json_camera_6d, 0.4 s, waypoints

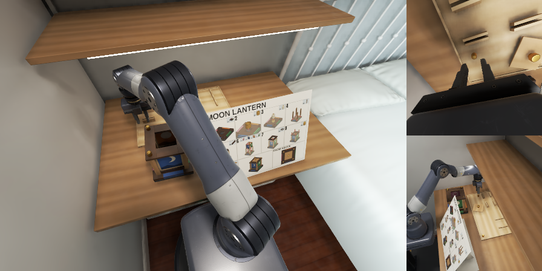R -279 -72 781, -1 61 80, 96 -22 17, 32. Base. Camera 655, 0 -60 -80
{"arm": {"position": [-0.279, -0.072, 0.781], "rotation": [-0.279, -0.766, 0.579, 0.960, -0.218, 0.175], "gripper": 0.032}, "base": [0.000, 0.000, 0.000]}

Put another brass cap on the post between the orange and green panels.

{"arm": {"position": [-0.280, -0.045, 0.824], "rotation": [-0.278, -0.768, 0.576, 0.960, -0.218, 0.173], "gripper": 0.032}, "base": [0.000, 0.000, 0.000]}
